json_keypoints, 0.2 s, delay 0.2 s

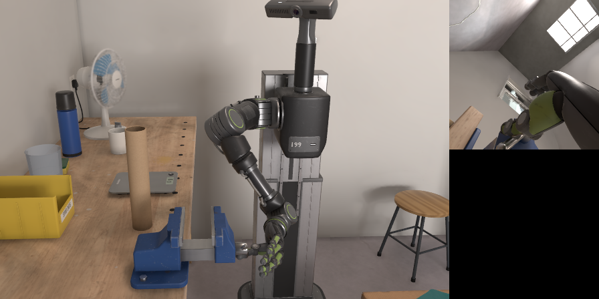R 573 -223 894, 49 -87 0, 87 49 0, 72, tips 24 13 115, 25 100 110, 7 102 114, -11 102 110, -29 98 91. Camera 1441 -329 1498, -94 4 -34, 5 100 0
{"arm": {"points": [514.4, -117.8, 894.7, 532.6, -245.1, 894.3, 613.1, -200.2, 894.5], "thumb": [24.3, 12.8, 115.0], "index": [25.1, 100.2, 109.7], "middle": [6.5, 102.2, 114.3], "ring": [-11.4, 101.9, 109.9], "little": [-29.3, 97.6, 90.8]}}

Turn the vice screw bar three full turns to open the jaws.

{"arm": {"points": [521.2, -122.8, 974.9, 534.4, -252.8, 975.3, 624.8, -202.4, 975.3], "thumb": [22.4, -12.4, 110.2], "middle": [6.6, 102.2, 114.3], "ring": [-11.4, 101.8, 110.0]}}
